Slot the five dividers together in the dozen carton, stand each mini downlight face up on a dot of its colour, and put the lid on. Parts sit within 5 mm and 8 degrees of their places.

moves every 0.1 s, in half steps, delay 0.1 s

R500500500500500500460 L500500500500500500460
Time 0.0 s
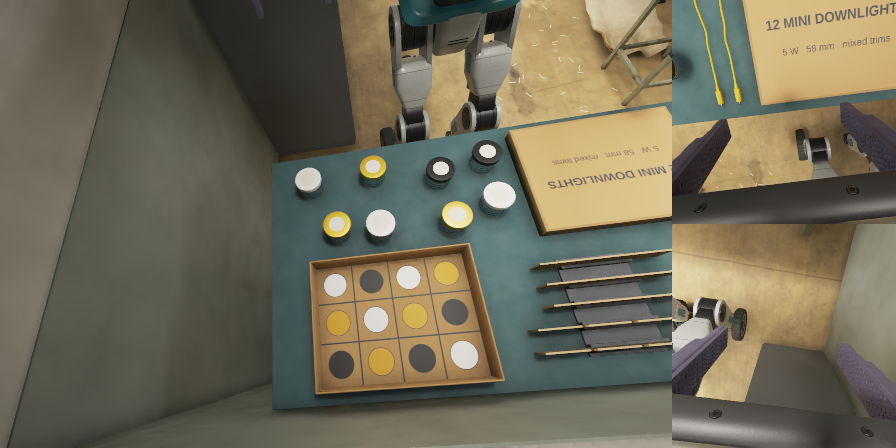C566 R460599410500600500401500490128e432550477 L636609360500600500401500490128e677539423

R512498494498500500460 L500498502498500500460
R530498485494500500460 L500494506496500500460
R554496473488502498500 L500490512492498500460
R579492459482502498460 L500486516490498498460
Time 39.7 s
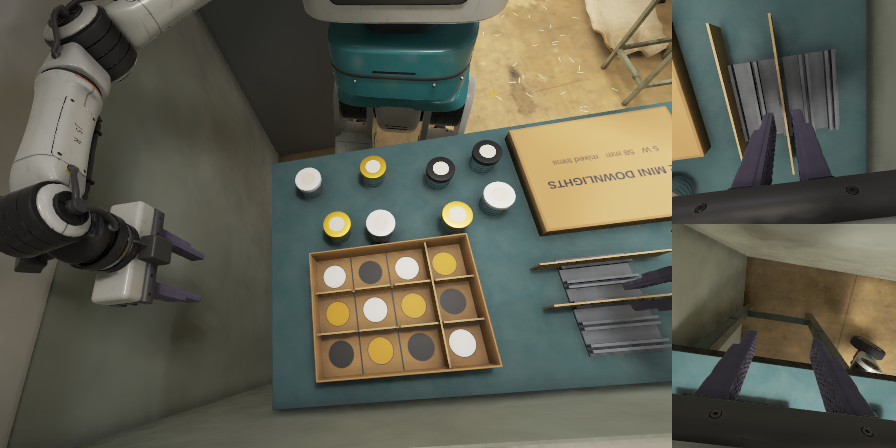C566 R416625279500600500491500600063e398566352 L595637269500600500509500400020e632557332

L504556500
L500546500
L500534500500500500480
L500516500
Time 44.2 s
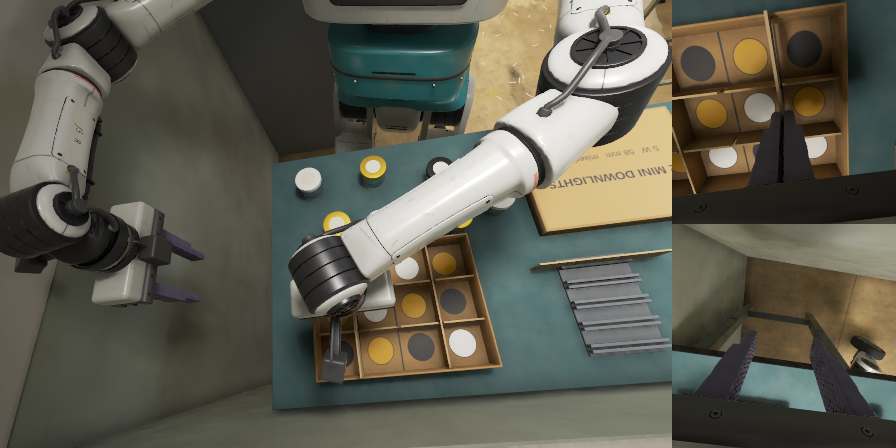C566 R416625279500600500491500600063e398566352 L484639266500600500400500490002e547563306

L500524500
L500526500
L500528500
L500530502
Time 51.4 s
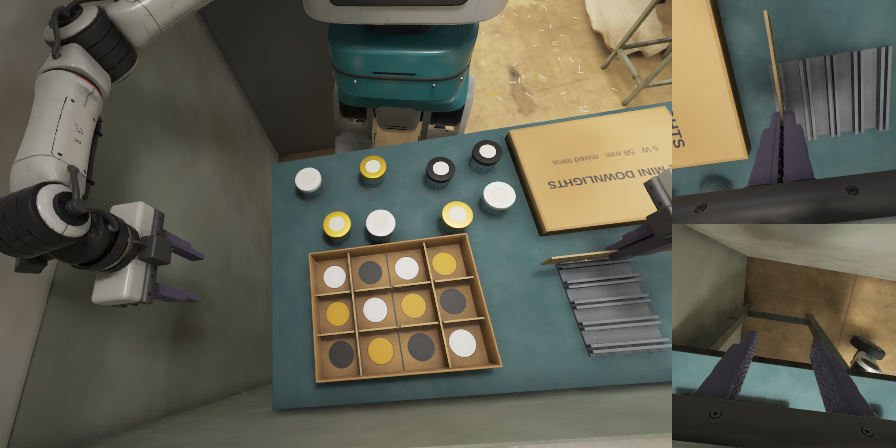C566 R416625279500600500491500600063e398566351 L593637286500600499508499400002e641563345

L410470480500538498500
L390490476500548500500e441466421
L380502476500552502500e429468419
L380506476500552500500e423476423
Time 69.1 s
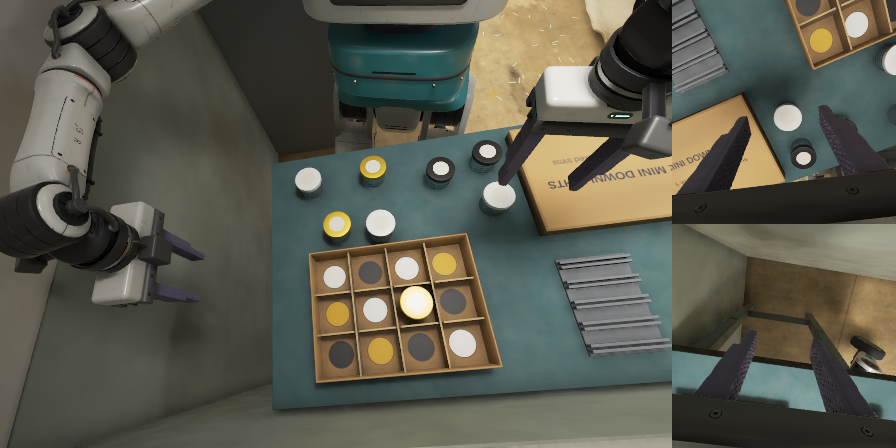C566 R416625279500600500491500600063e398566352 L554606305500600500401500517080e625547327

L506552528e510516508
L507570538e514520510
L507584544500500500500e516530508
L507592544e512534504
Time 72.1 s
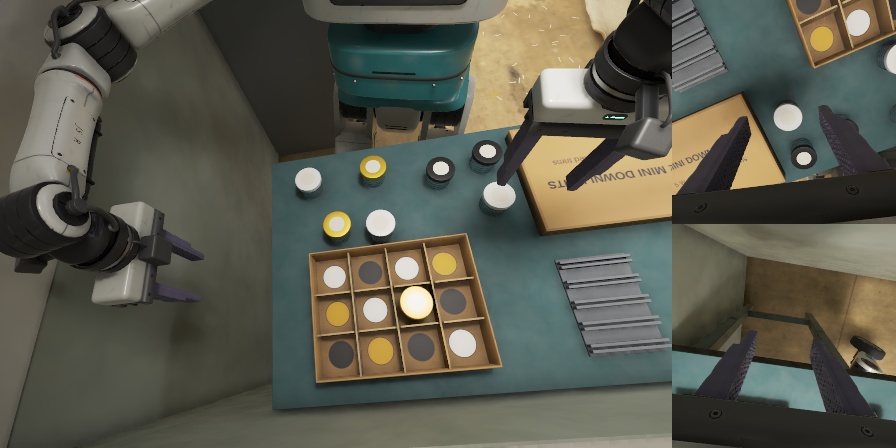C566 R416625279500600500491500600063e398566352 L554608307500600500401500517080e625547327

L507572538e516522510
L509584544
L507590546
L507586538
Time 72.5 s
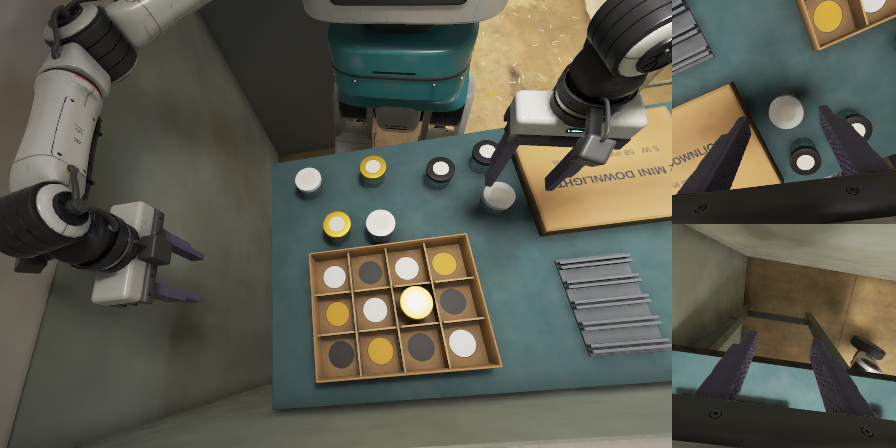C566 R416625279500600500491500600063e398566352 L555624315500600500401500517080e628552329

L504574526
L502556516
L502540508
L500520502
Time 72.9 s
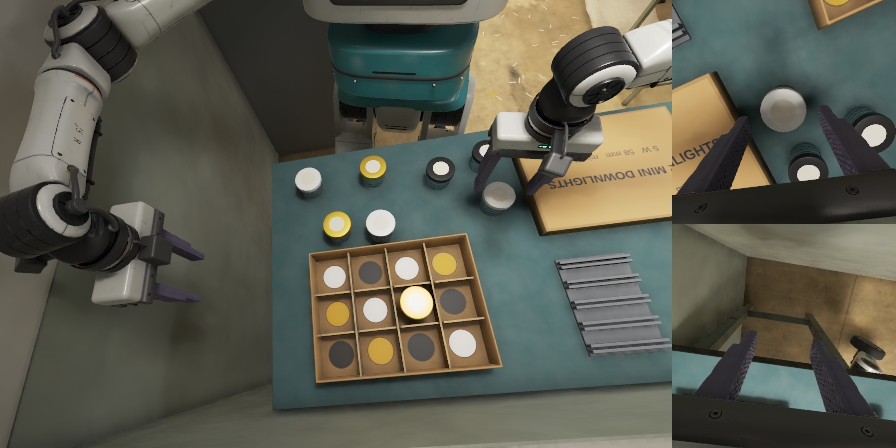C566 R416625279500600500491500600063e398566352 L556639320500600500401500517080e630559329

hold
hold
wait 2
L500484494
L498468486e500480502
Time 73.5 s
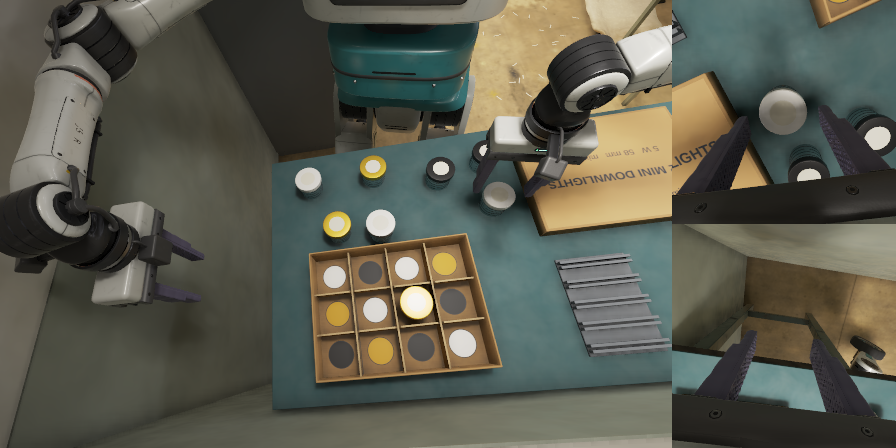C566 R416625279500600500491500600063e398566352 L556641320500600500401500517080e630560329

L496448476
L495430470
L493414464
L493406460
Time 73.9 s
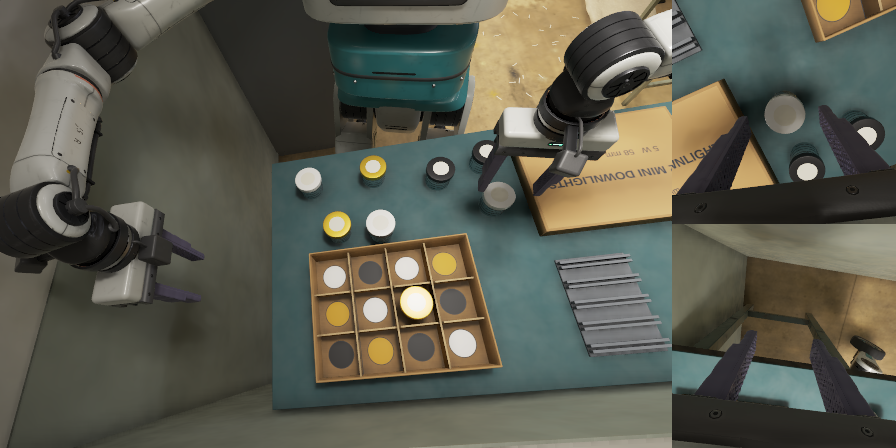C566 R416625279500600500491500600063e398566352 L555630316500600500401500517080e629555329

L493410462e484462494
L493424468e484466494
L496446476e488476496
L498466484
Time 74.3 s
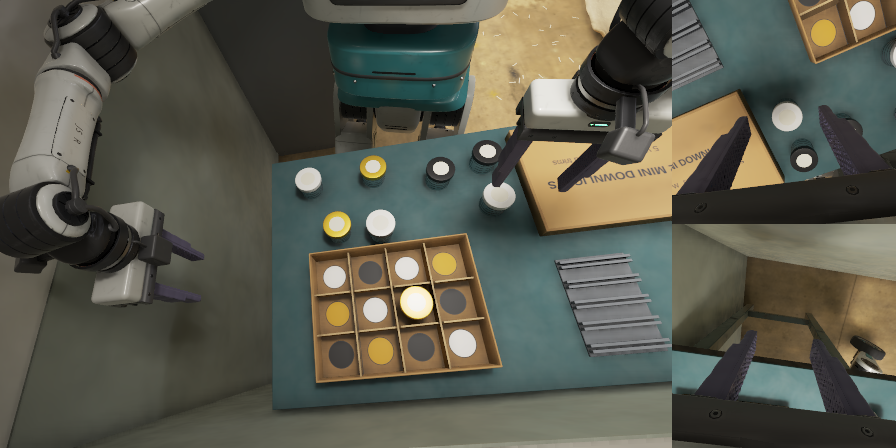C566 R416625279500600500491500600063e398566351 L554610308500600500401500517080e626548328

L500482492
hold
L500500500
hold
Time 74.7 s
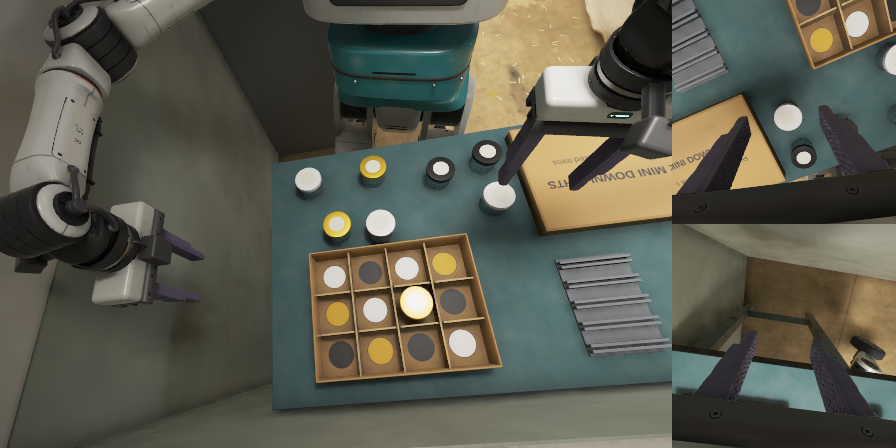C566 R416625279500600500491500600063e398566351 L554606306500600500401500517080e625546328

L500504502
L500516508
L502532516
L504552528
L507570538
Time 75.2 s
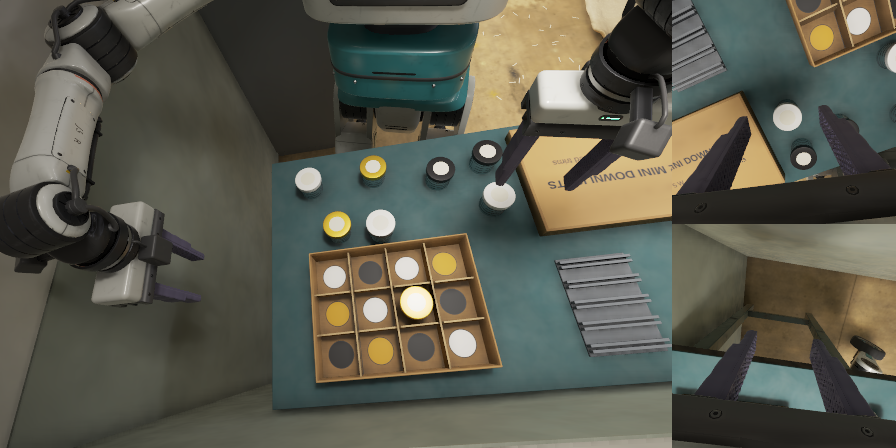C566 R416625279500600500491500600063e398566351 L554609307500600500401500517080e626548328

L509584544
L509592544e516532508
L507586538e510528504
L502574528e504526498
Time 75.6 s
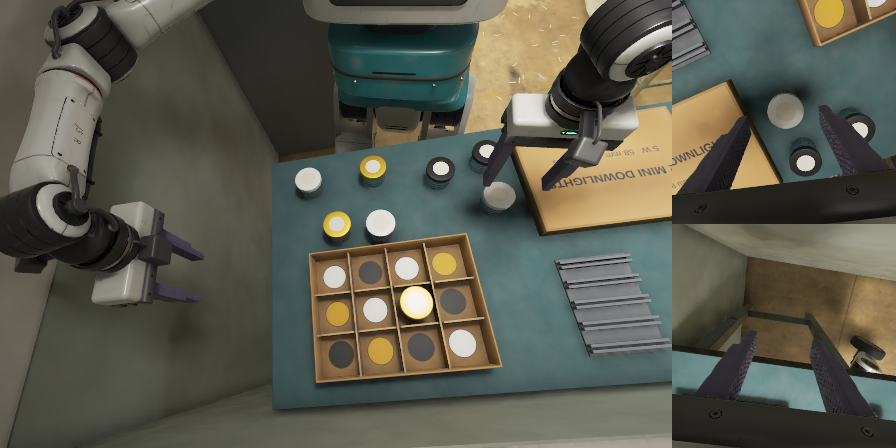C566 R416625279500600500491500600063e398566352 L555627316500600500401500517080e629555329

L502556516e498520496
L502538506
L500520502
hold
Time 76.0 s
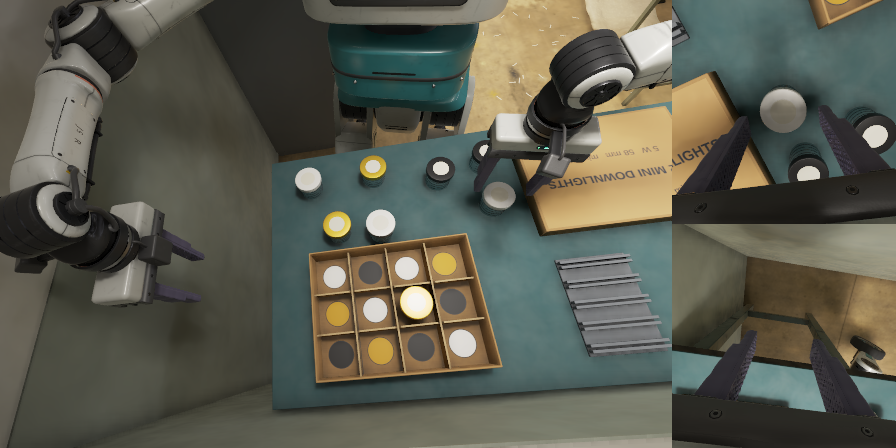C566 R416625279500600500491500600063e398566352 L556640320500600500401500517080e629559329

hold
hold
hold
L500484492
L498466484
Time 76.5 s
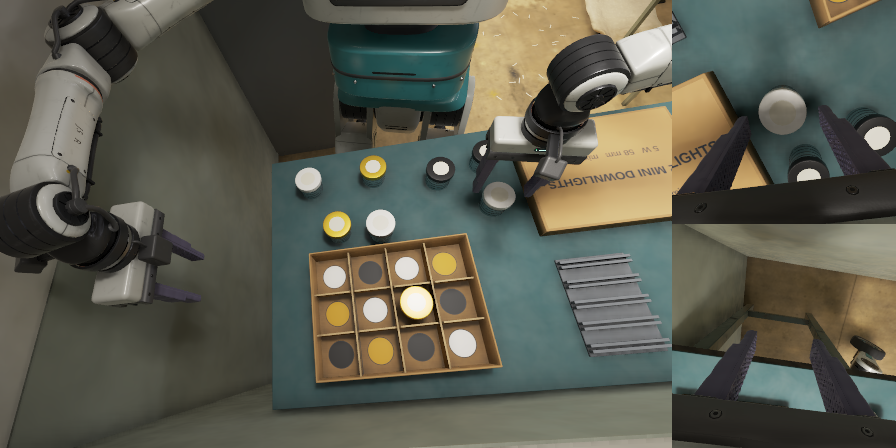C566 R416625279500600500491500600063e398566352 L556640320500600500401500517080e629559328

L496448478
L496430472
L493414462
L493406460
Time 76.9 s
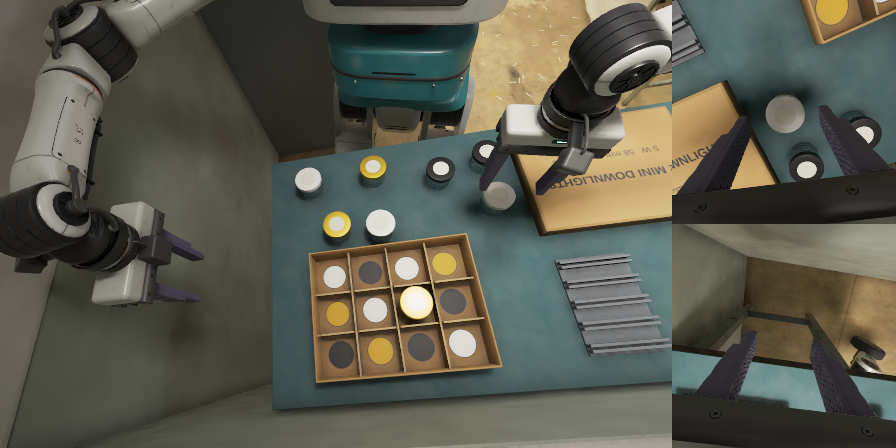C566 R416625279500600500491500600063e398566351 L555627315500600500401500517080e629556329

L493412462e486460496
L493426468
L496446476
L498464484
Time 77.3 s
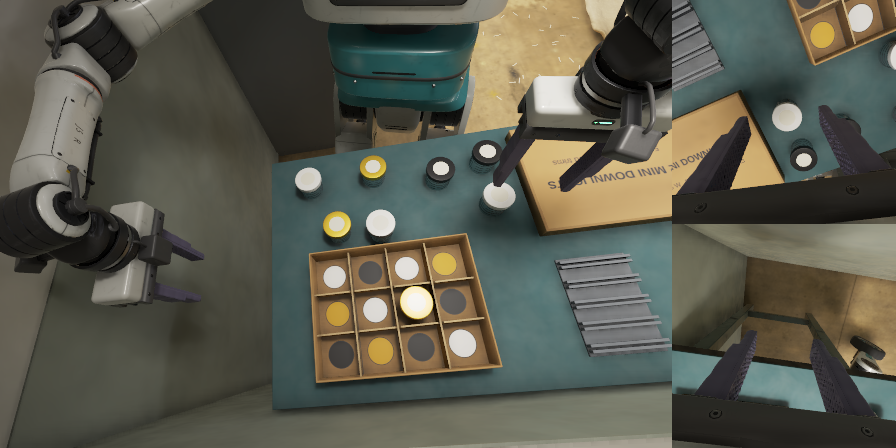C566 R416625279500600500491500600063e398566351 L554609307500600500401500517080e626548328

L500482492
hold
L500500500
hold
L500504502
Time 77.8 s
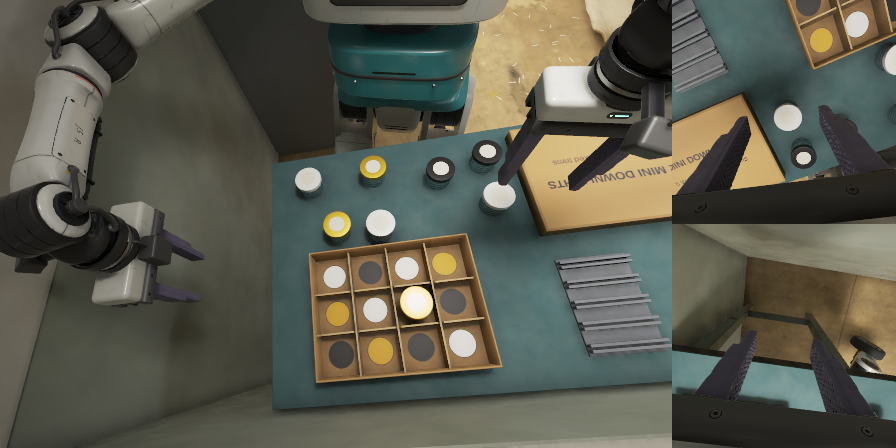C566 R416625279500600500491500600063e398566351 L554606306500600500401500517080e625546328

L500516508
L502532516
L506552528
L509570538
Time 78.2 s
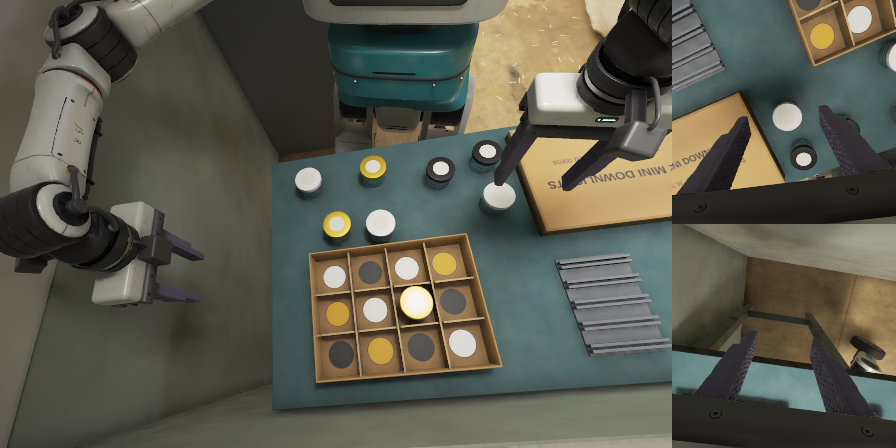C566 R416625279500600500491500600063e398566352 L554611308500600500401500517080e626548328

L507586544
L507592544e512530506
L507586538e510526504
L504572528e506526500
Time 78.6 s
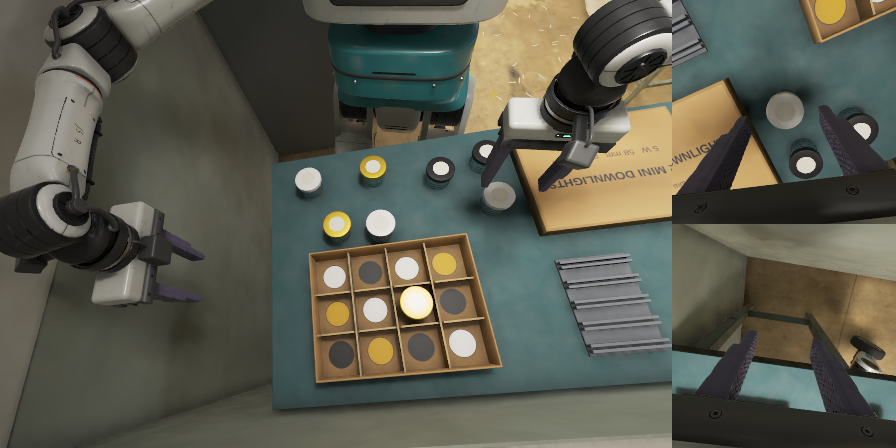C566 R416625279500600500491500600063e398566352 L556630317500600500401500517080e629554329

L502556516e504524498
L502540506e502514498
L502520502
hold
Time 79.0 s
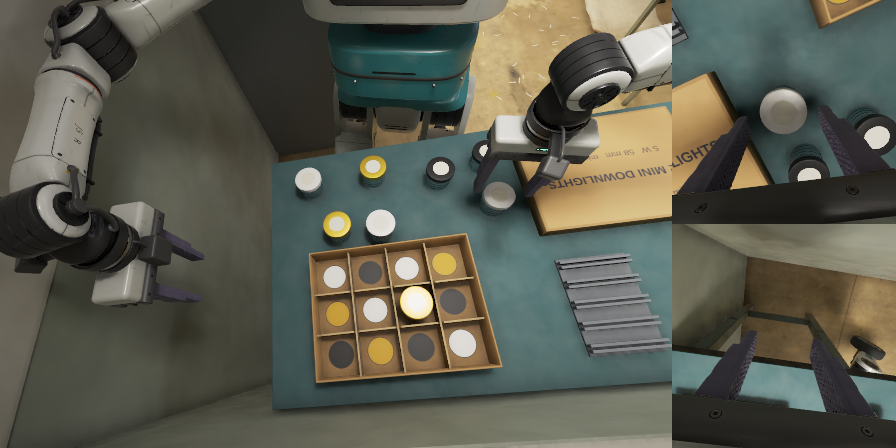C566 R416625279500600500491500600063e398566352 L556641320500600500401500517080e630559329

hold
hold
L498484492
L496468486
L496448478
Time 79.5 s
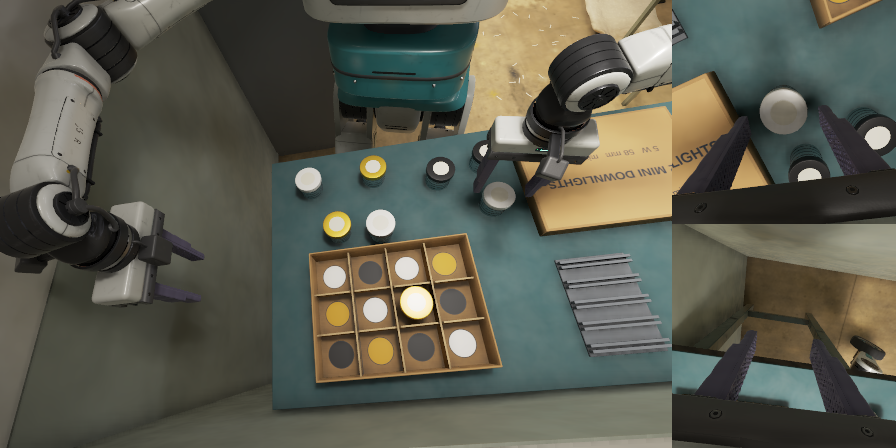C566 R416625279500600500491500600063e398566352 L556640320500600500401500517080e629559329

L495430470
L493412462
L493406460
L493412462e486462496
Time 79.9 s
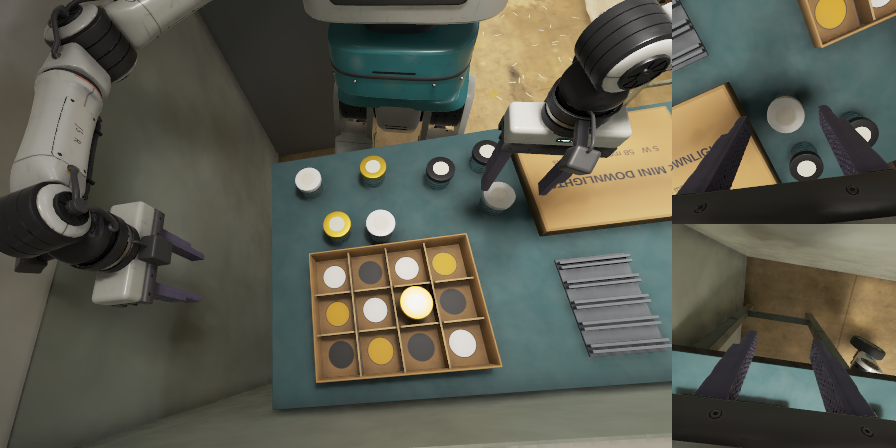C566 R416625279500600500491500600063e398566352 L555625313500600500401500517080e629554329

L493424468e484462496
L496444476
L498464484
L500484492
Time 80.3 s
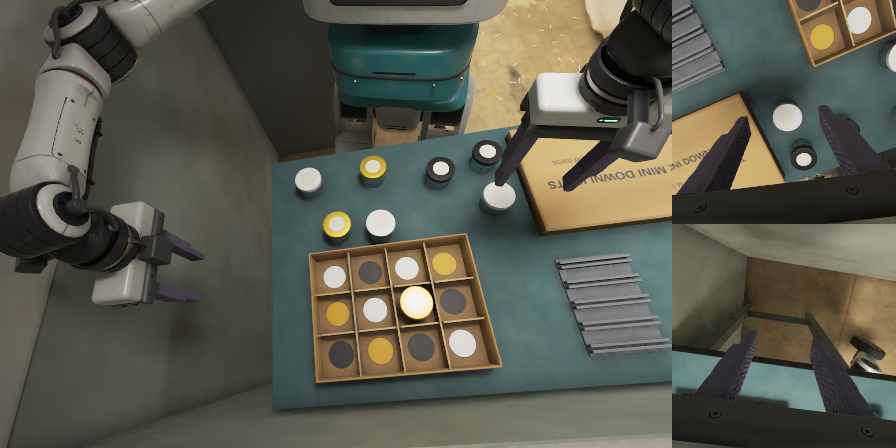C566 R416625279500600500491500600063e398566352 L554608306500600500401500517080e626547328

L500496498
hold
hold
L500514508
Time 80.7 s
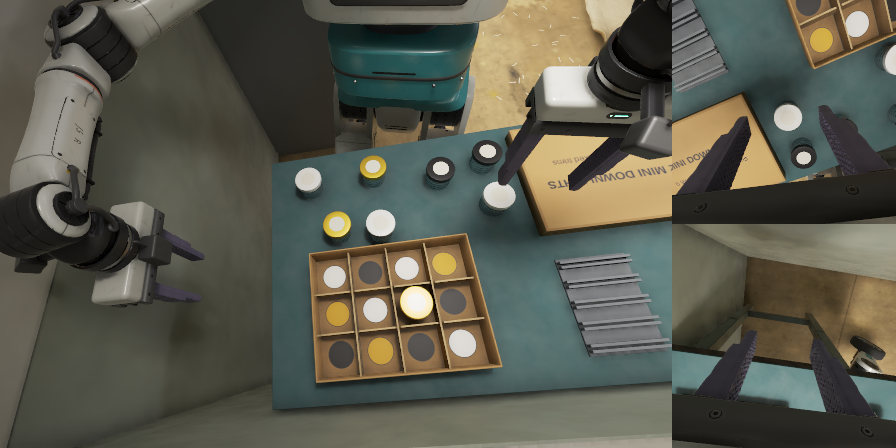C566 R416625279500600500491500600063e398566351 L554606306500600500401500517080e625546328

L502532516
L506554528
L507572538
L507584544
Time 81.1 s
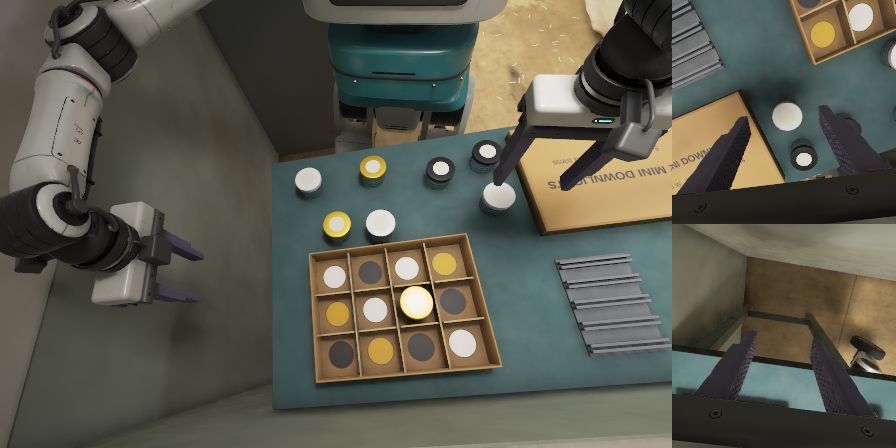C566 R416625279500600500491500600063e398566351 L554613309500600500401500517080e627549328

L507592546
L507586538e510528504
L504574526e506522500
L502556514e504520498
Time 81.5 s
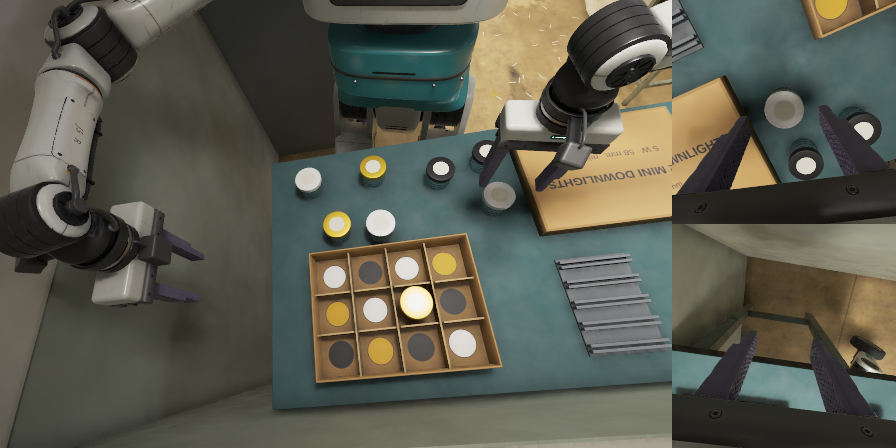C566 R416625279500600500491500600063e398566352 L556632318500600500401500517080e629556329

L502540508e502514498
L502520502
hold
hold
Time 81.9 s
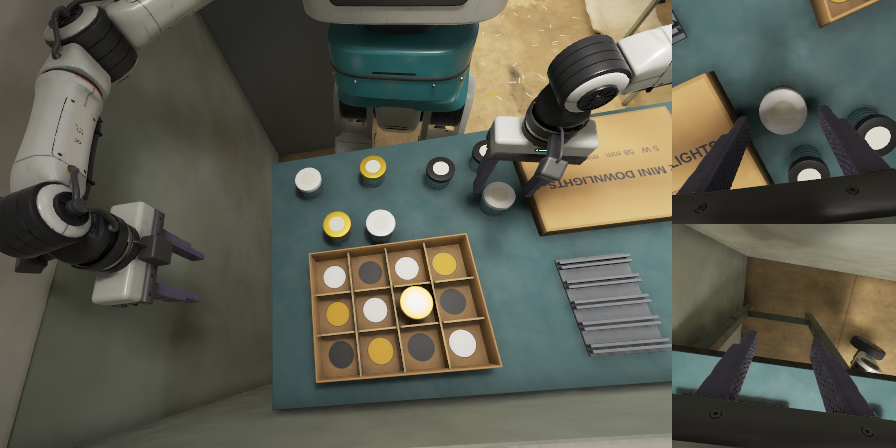C566 R416625279500600500491500600063e398566352 L556641320500600500401500517080e629559329

L500498500
hold
L498492496
L498478490
L498458482
L496438474
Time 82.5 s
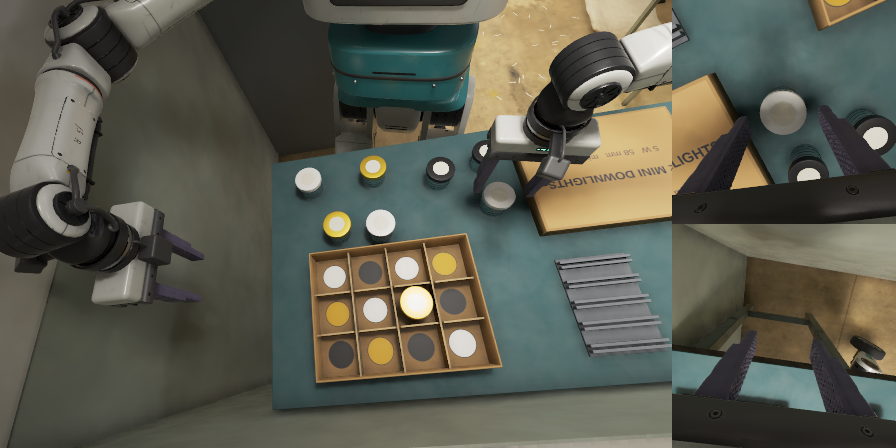C566 R416625279500600500491500600063e398566352 L556638319500600500401500517080e629558329

L493422466
L493408460
L493408462e486462496
L493418466e486462496
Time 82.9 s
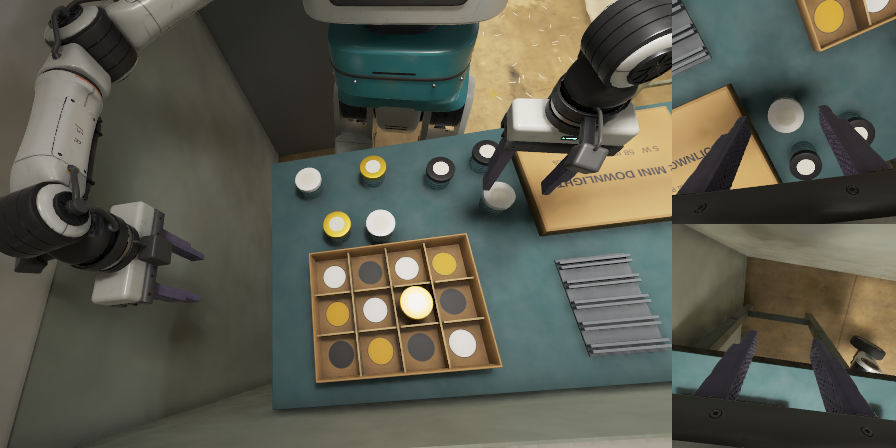C566 R416625279500600500491500600063e398566351 L555622312500600500401500517080e628553329

L496434472
L496454480
L498474488
hold
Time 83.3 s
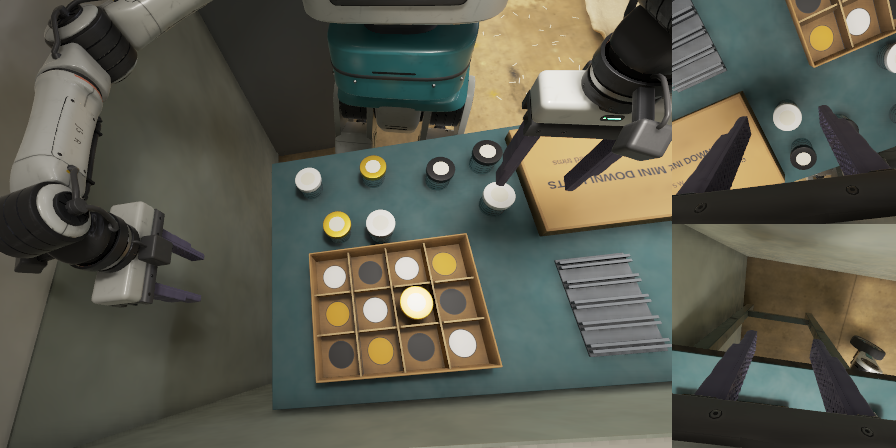C566 R416625279500600500491500600063e398566351 L553607306500600500401500517080e625546328

L500498498
hold
hold
L502516508
L502534518
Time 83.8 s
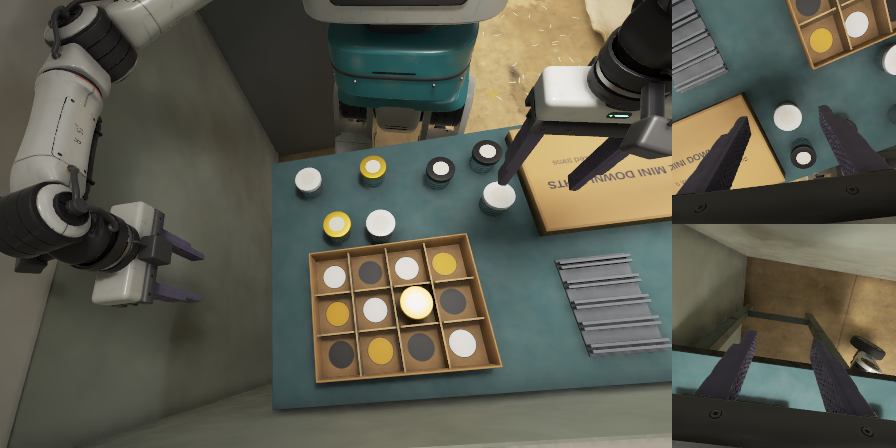C566 R416625279500600500491500600063e398566351 L553606305500600500401500517080e625546328

L504554528
L507570538
L509586544
L509592544e514528508
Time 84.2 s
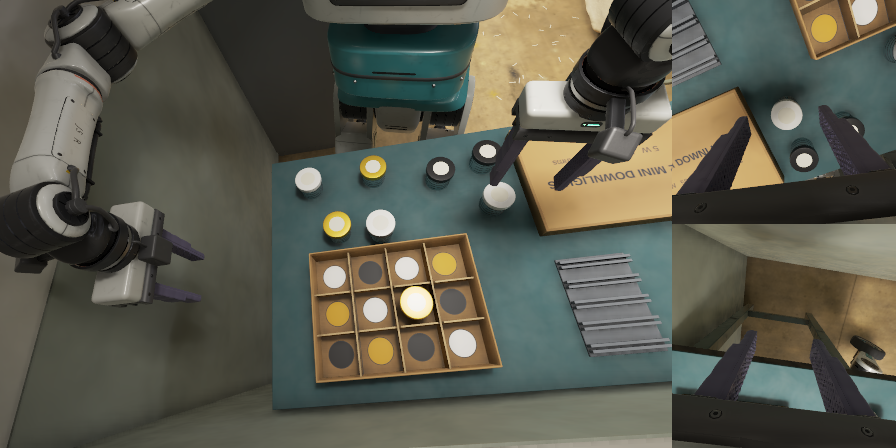C566 R416625279500600500491500600063e398566352 L554617311500600500401500517080e627551329

L507586538
L504572528
L502556516
L500540506
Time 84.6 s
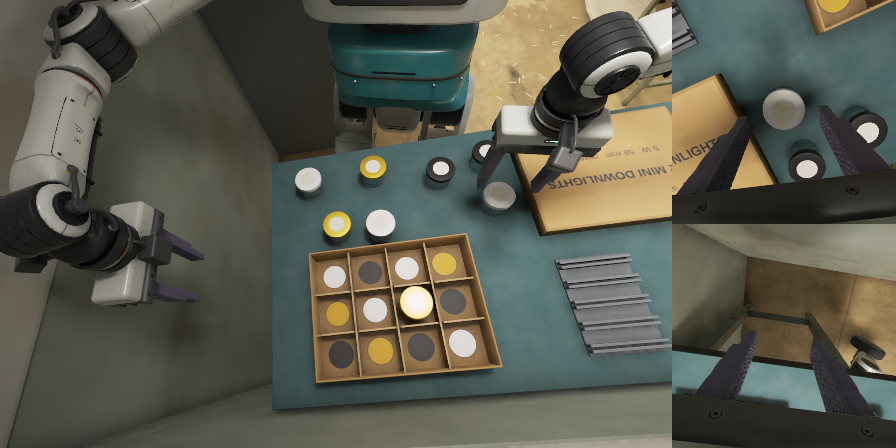C566 R416625279500600500491500600063e398566352 L556635319500600500401500517080e630557329

L500520502
hold
hold
hold
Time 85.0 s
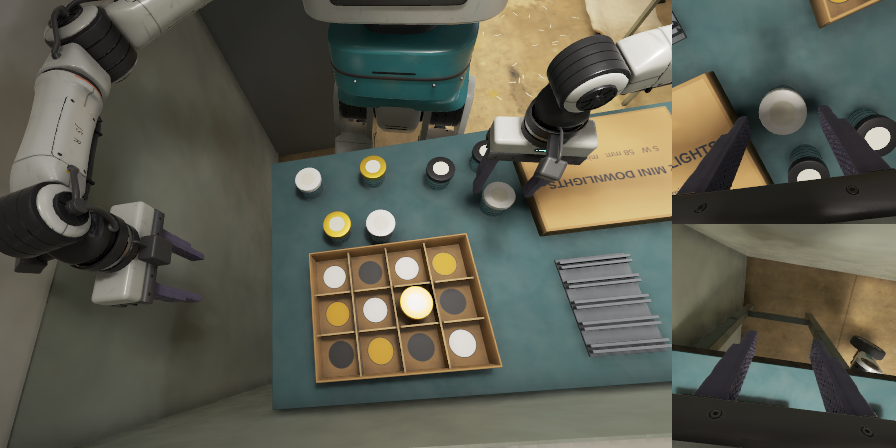C566 R416625279500600500491500600063e398566352 L556641320500600500401500517080e629559328

L500484492
L498468486
L496448478
L495430470
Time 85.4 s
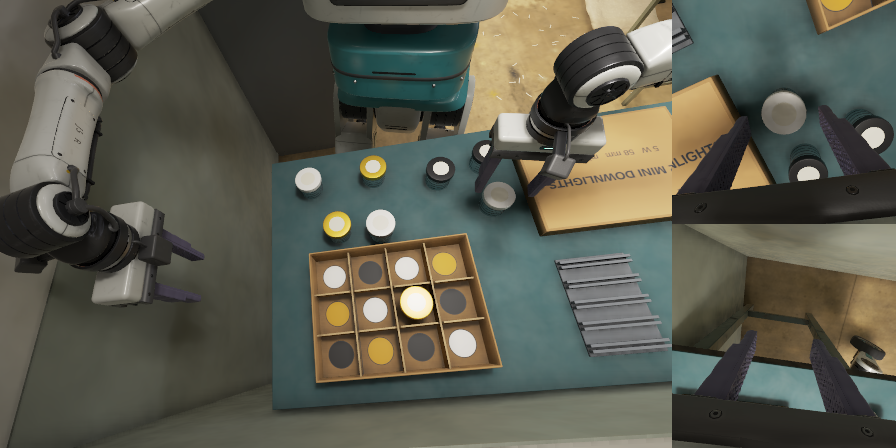C566 R416625279500600500491500600063e398566352 L556636318500600500401500517080e629558329

L493412462e492462500
L491406460e486458496
L493412462e484464494
L495424468
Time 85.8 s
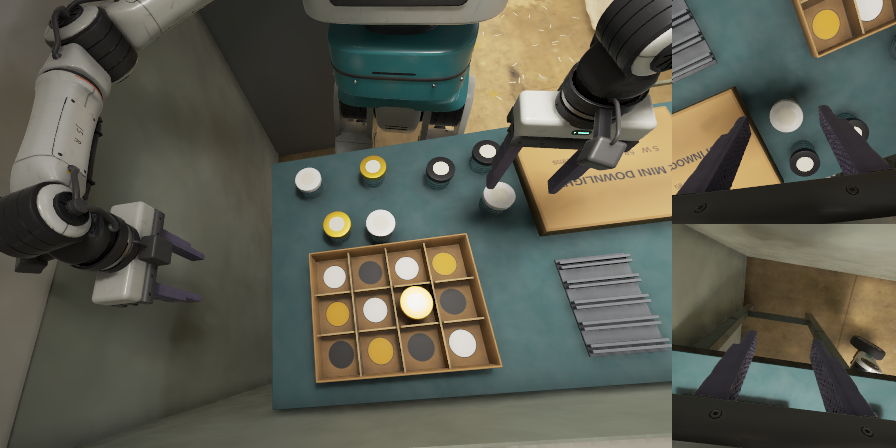C566 R416625279500600500491500600063e398566351 L554617310500600500401500517080e628551329

L496444476
L498464484
L500484492
hold
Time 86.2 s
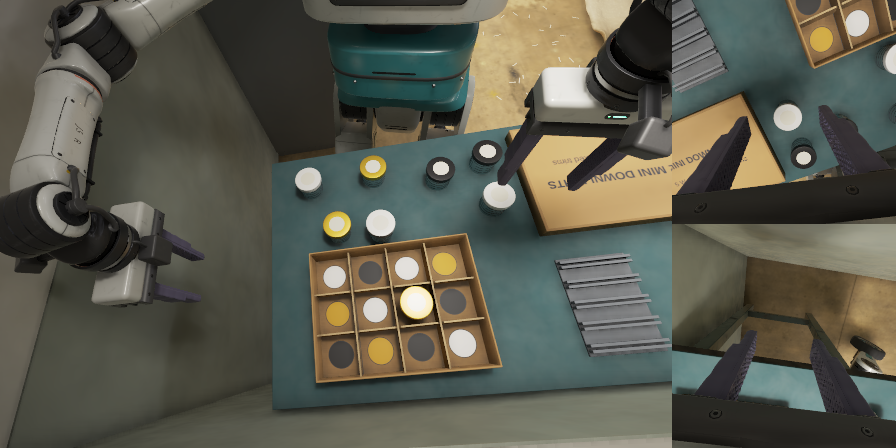C566 R416625279500600500491500600063e398566351 L554606306500600500401500517080e625546328

L500500500
hold
L500502502
L500516508
L502532516
L504552528
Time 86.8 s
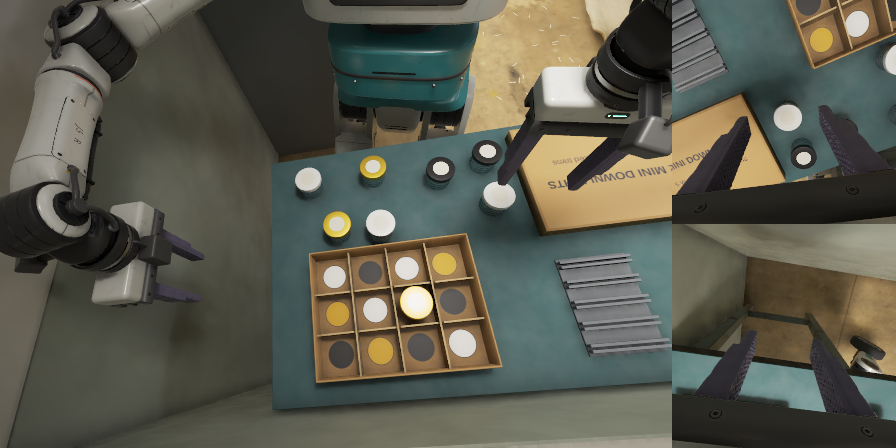C566 R416625279500600500491500600063e398566352 L554607306500600500401500517080e625547328

L507570538
L509586544e518528510
L509592546
L507586538
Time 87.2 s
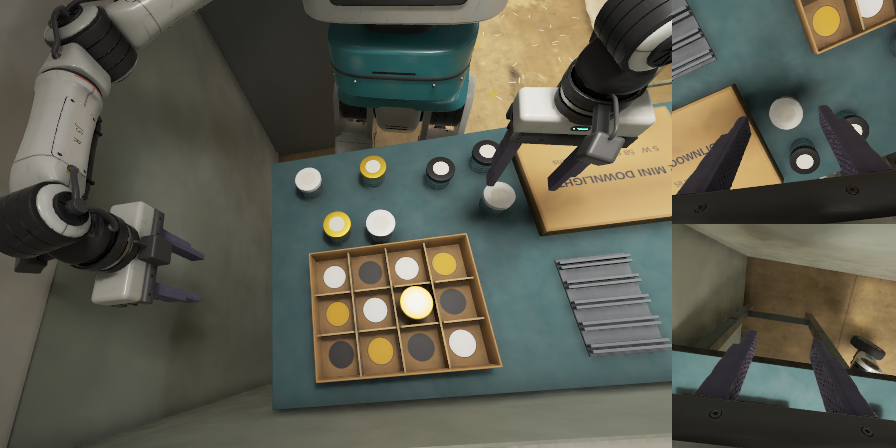C566 R416625279500600500491500600063e398566352 L555622314500600500401500517080e628552329

L504574526
L502556514
L500538508
L500520504
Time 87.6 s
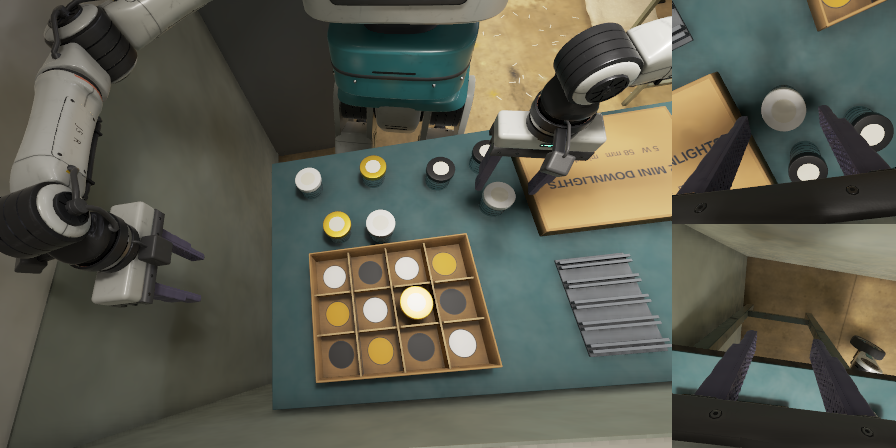C566 R416625279500600500491500600063e398566352 L556638320500600500401500517080e630559329

hold
hold
hold
hold
L500484492
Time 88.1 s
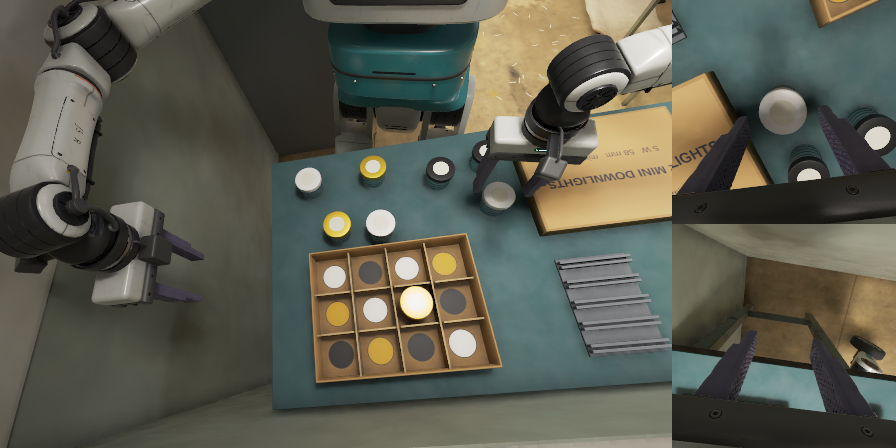C566 R416625279500600500491500600063e398566352 L556641320500600500401500517080e629560329

L498468486
L496448478e498474502
L495430470e492466500
L493412462e494464500
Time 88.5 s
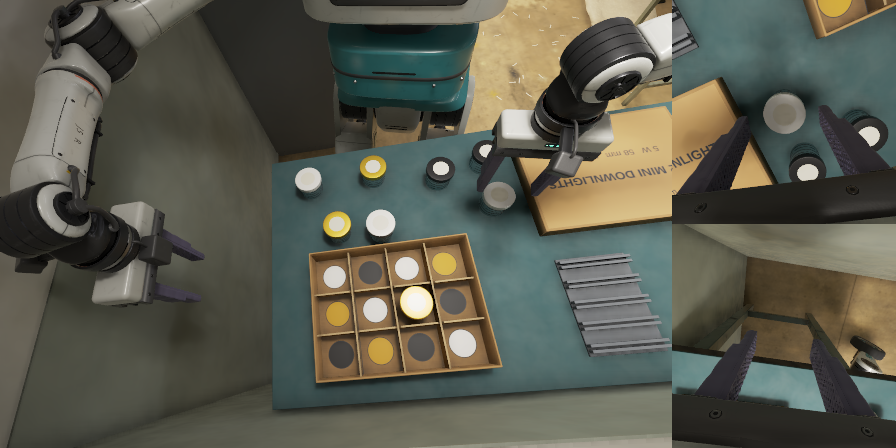C566 R416625279500600500491500600063e398566352 L555632317500600500401500517080e629557329

L493406460e488466496
L493412462e486468494
L493426468e486470494
L496446476
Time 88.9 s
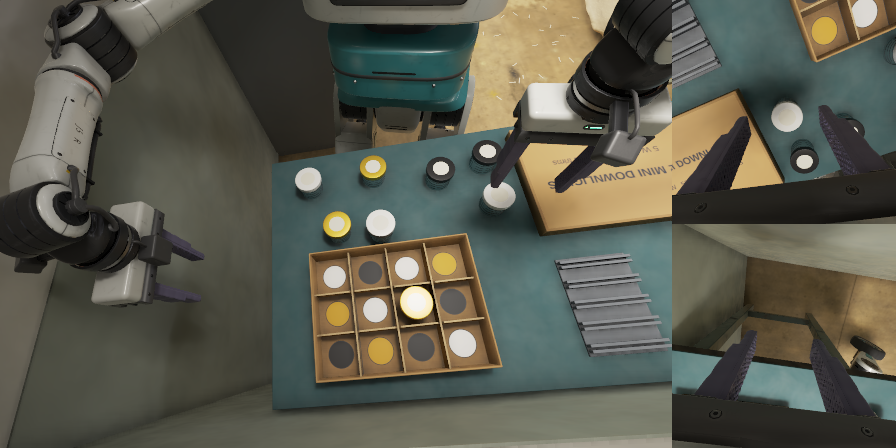C566 R416625279500600500491500600063e398566351 L554612308500600500401500517080e627549328

L498464484
L498482492
hold
L500500500
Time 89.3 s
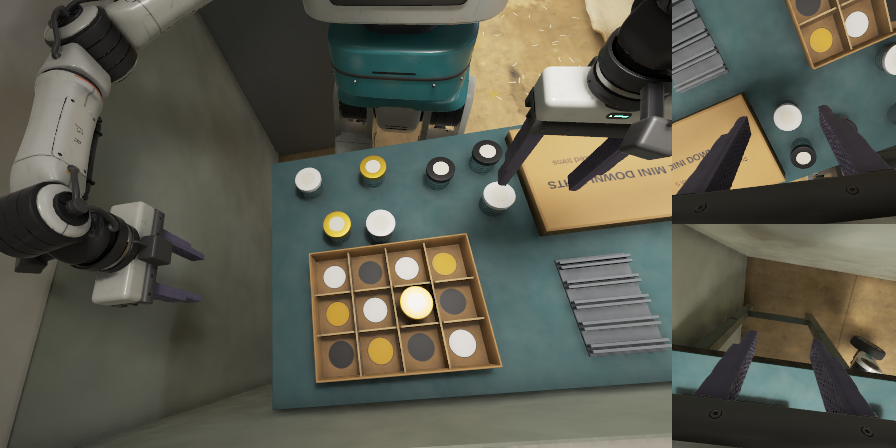C566 R416625279500600500491500600063e398566351 L553606305500600500401500517080e625546328

hold
L502502502
L502516508
L502532516
L504552528
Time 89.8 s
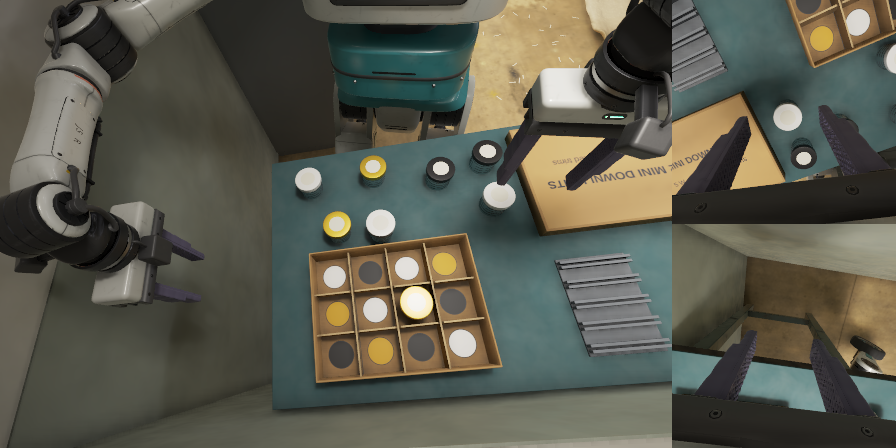C566 R416625279500600500491500600063e398566352 L554608307500600500401500517080e625546328

L507572538
L509586544
L509592546e514530508
L507586538
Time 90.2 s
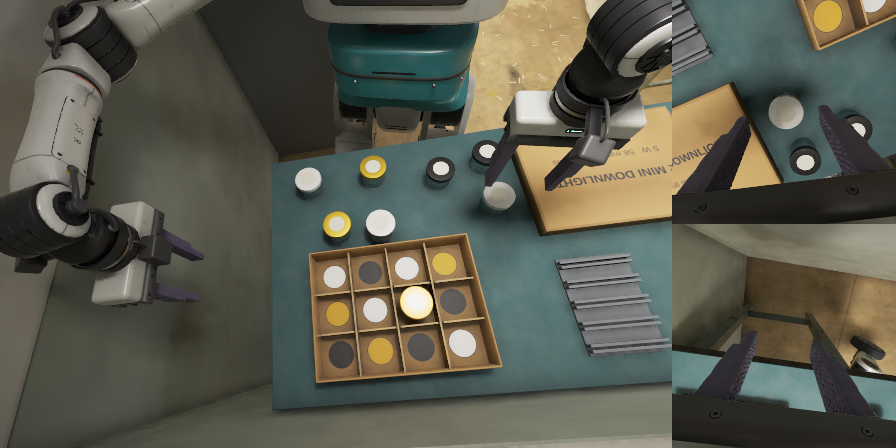C566 R416625279500600500491500600063e398566352 L555625315500600500401500517080e628553329

L504572526
L502556516
L500540508
L500520502
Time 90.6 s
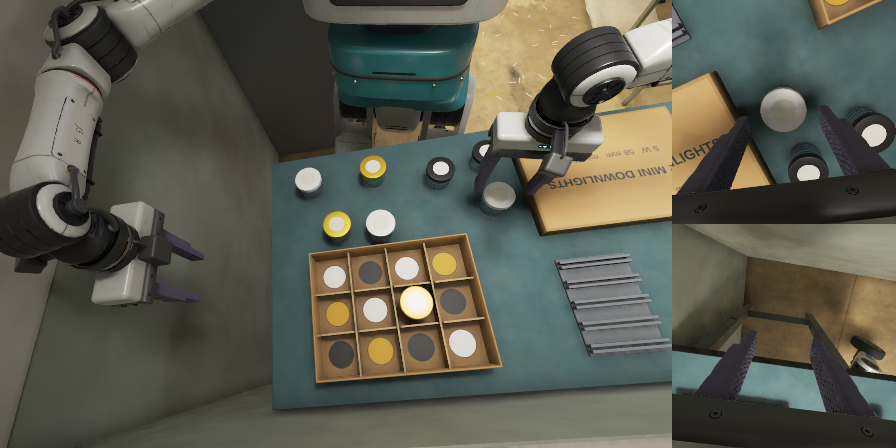C566 R416625279500600500491500600063e398566352 L556639320500600500401500517080e630558329

hold
hold
L500484494
L498466486
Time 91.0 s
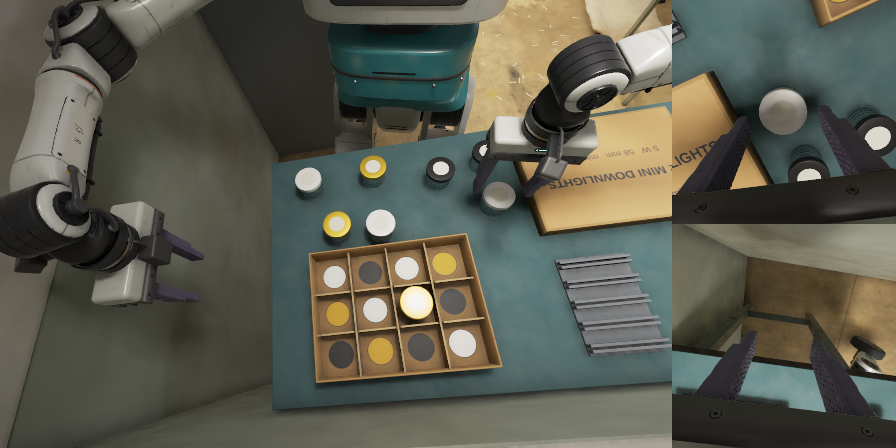C566 R416625279500600500491500600063e398566352 L556640320500600500401500517080e629560329

L496446476
L493430470e496468500
L493414464e492460500
L493406460
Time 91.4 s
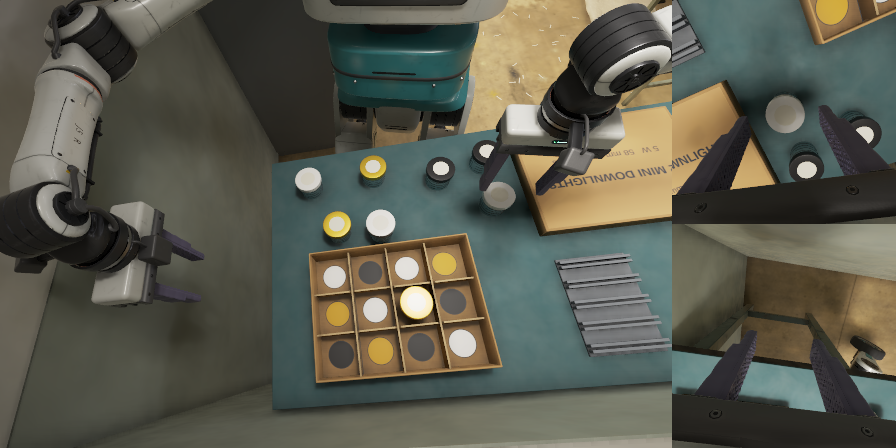C566 R416625279500600500491500600063e398566352 L555627315500600500401500517080e629555329

L493412462
L493424468
L496444476
L498464484
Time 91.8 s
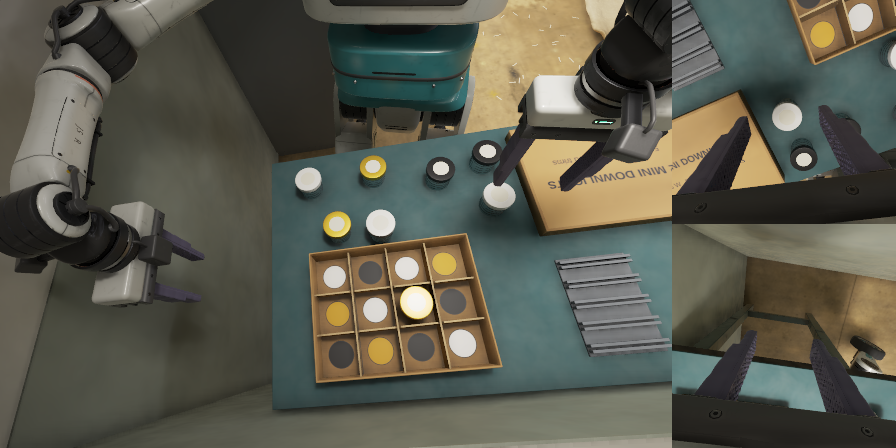C566 R416625279500600500491500600063e398566351 L554609307500600500401500517080e626548328

L500484492
L500496496
hold
hold
L502516508
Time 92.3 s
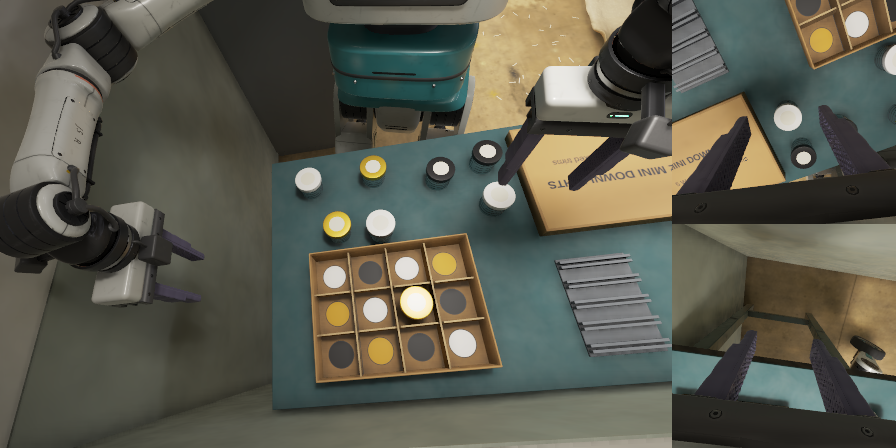C566 R416625279500600500491500600063e398566351 L554606306500600500401500517080e625546327

L502532518
L504554528e514516508
L507570538e520520512
L509584544
